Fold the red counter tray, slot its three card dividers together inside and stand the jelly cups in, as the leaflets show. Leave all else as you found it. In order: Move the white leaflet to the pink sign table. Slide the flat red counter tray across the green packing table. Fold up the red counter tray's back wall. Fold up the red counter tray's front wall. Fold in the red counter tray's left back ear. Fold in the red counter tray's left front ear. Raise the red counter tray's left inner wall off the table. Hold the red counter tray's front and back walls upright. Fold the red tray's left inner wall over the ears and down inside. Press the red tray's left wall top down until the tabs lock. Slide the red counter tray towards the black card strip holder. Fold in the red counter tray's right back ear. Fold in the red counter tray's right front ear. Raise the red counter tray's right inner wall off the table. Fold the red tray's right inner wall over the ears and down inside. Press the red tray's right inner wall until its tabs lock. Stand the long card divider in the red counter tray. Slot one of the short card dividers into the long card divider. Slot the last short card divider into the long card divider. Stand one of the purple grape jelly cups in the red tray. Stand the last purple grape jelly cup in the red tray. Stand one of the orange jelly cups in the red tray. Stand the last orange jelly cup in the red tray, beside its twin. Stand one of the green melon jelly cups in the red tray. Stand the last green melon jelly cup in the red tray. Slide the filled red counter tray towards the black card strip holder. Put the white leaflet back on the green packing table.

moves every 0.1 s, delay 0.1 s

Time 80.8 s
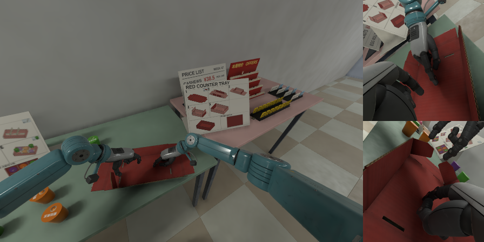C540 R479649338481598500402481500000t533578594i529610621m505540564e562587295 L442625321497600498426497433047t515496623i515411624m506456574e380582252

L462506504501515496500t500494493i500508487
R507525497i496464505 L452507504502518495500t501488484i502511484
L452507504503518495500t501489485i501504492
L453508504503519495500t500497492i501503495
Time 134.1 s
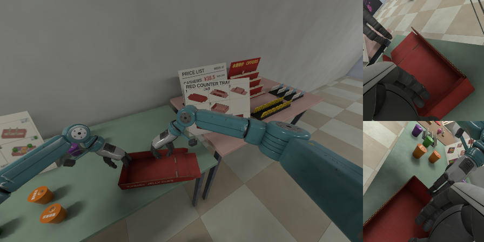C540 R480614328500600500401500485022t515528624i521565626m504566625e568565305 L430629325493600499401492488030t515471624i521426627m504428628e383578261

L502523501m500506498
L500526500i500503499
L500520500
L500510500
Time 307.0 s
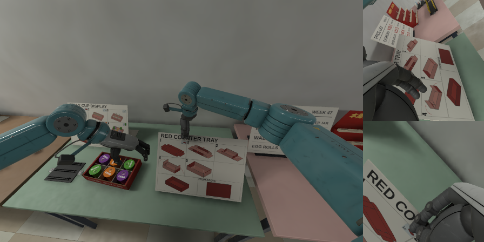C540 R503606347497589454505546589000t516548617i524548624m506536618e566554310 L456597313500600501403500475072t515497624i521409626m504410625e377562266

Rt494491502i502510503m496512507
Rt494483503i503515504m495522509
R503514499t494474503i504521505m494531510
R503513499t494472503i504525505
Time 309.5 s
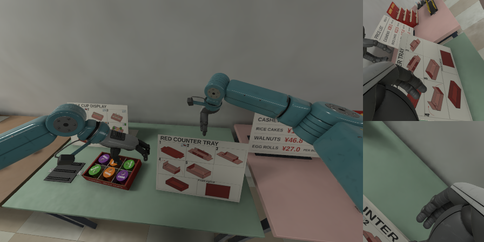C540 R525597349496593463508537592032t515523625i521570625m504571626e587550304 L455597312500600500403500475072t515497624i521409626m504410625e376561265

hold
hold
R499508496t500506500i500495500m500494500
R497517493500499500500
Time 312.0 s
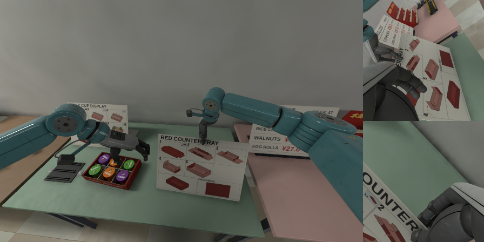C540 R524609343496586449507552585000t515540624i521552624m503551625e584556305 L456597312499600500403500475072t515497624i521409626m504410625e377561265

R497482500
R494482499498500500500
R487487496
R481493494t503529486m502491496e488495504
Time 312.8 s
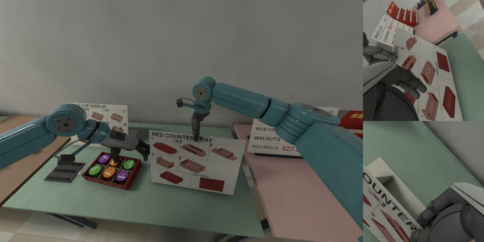C540 R512601340495582443507557582000t516539624i521552624m505551625e574553308 L456597312499600500403500475072t515497624i521409626m504410625e377561265

R474499492e481499503
R475499493
R484499496
hold
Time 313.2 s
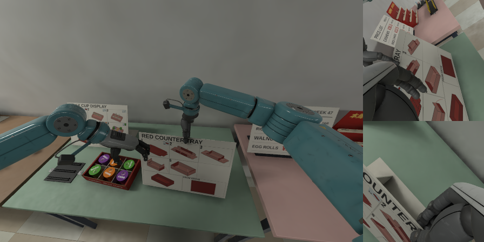C540 R502600337496582443507557582000t516539624i521552624m505551625e566553309 L456597312499600500403500475072t515497624i521409626m504410625e377561265

hold
hold
hold
R499506499499503500500
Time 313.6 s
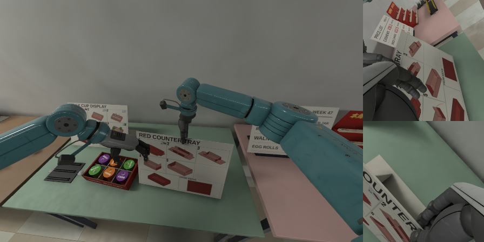C540 R501601337495582443507557582000t516539624i521552624m505551625e566553309 L456597312500600500403500475072t515497624i521409626m504410625e377561265

R500513499499505500500
R501513502500504500500
R502509506502502500500
R502507509503501500500t502530485i499484492
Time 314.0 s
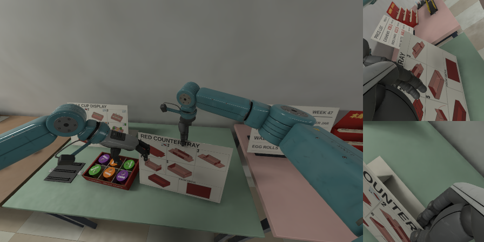C540 R501605338493582443511557581000t516539624i521552624m505551625e567555309 L456597312500600500403500475072t515497624i521409626m504410625e377561265

R503506510503500500500
R503506510504500500500
R503506511504500499500
R503506511504500499500
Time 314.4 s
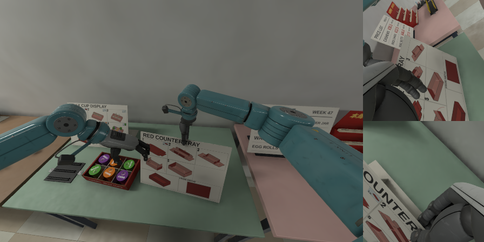C540 R503608342493585448512553584000t515540624i520552624m505551625e567556309 L456597312500600500403500475072t515497624i521409626m504410625e377561265

R502505511504500500500
R501504507503500500500
hold
R500500500
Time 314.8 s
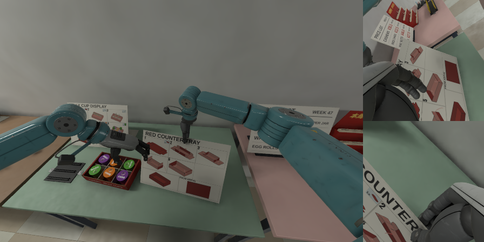C540 R503610346493587452512549586000t515540624i520552624m505551625e566556309 L455597312500600500403500475072t515497624i521409626m504410625e377561265

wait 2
Rt501515494i500491496m500495497
R500499500t499500500i500499500m500499500
Rt500499500i500501500m500501500
R500497501t500499500i500501500m500501500
R501488506501500500500t500499499i500502499m500502499
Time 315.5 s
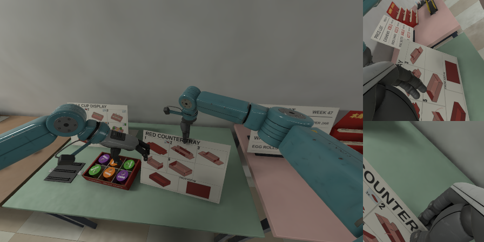C540 R504610346493587452512549587001t515538624i520555625m505553626e567556309 L456597312500600500403500475072t515497624i521409626m504410625e377561265

R503477511502500500500t500498499i500502499m500502499
R503472513503500500500t500492500i500510500m500512500
R503471512503500499500t500487501i500517501m500515500
R503467512504500499500t500483501i501519501m500514500
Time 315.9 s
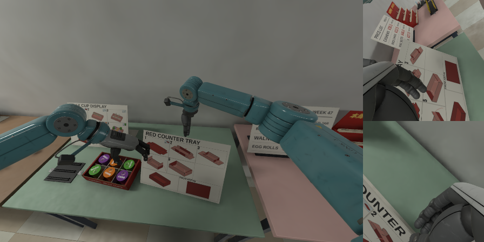C540 R505599351494589455512545588019t515531624i520565625m505564625e566551310 L456597312500600500403500475072t515497624i521409626m504410625e377562265

R503464512505500499500t500482501i501518501m500515500e498477502
R503462512506500499500t500481500i501517500m500517500e499476501
R503464511505500499500t500484500i500514500m500518500e498479500
R502477507503500500500i500508500
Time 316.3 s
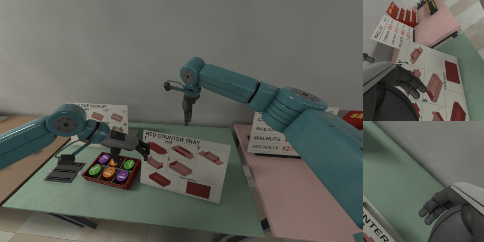C540 R506584356495592462513538591062t515508625i521587625m504584625e565541310 L456597312500600500403500475072t515497624i521409626m504410625e377561265

hold
R500499500
R500500500
hold
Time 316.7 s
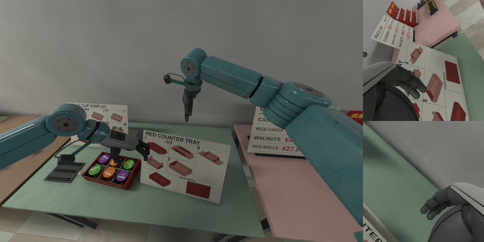C540 R506581357495593463513538592072t515503625i521590626m504590625e565540310 L456597312500600500403500475072t515497624i521409626m504410625e377561265

hold
hold
hold
hold
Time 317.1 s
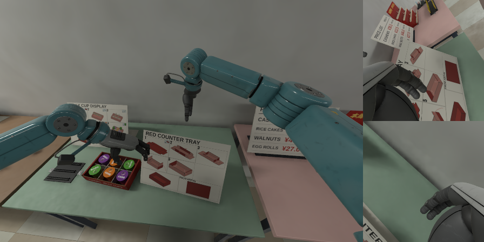C540 R506582357495593463513538592072t515503625i521590626m504590625e565540310 L456597312500600500403500475072t515497624i521409626m504410625e377561265

hold
hold
hold
hold
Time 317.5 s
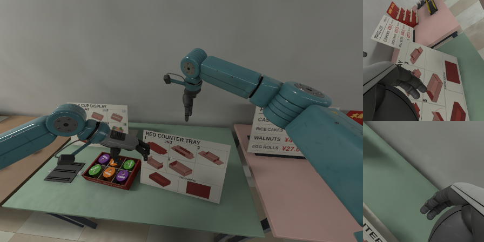C540 R506582357495593463513538592072t515503625i521590626m504590625e565540310 L456597312500600500403500475072t515497624i521409626m504410625e377561265

done
